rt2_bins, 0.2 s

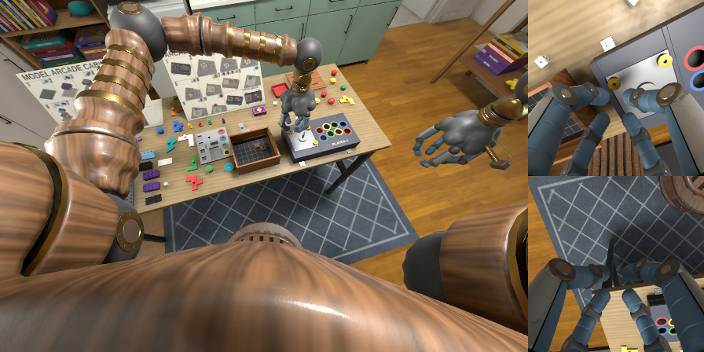R 447 -522 1000, 1 0 -100, 55 84 0, 30, tips 0 -25 178, 25 0 179, 0 25 179, -24 0 178. L 599 -67 927, 0 0 -100, 66 -75 0, 31, tips 0 25 179, 25 0 179, 0 -25 179, -25 0 179. Base. Camera 83 -4 1522, 41 5 -91, 11 -99 -1

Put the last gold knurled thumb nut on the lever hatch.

0 128 128 128 128 128 128 215 128 128 128 128 128 128 128 128 128 128 128 128 128 127 128 128 128 128 215 128 128 128 128 128 128 128 128 128 128 128 128 130 163 112
